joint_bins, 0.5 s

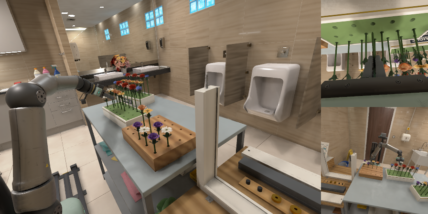R joints -59 16 0 83 -51 58 76, 471 443 303, 79 4 -61, -5 100 0, 5. Torso joints 255. Base. Camera 195 -524 566, 52 78 -35, 81 -58 -10

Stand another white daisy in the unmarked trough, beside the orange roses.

122 158 130 96 127 135 131 0 128 128 128 128
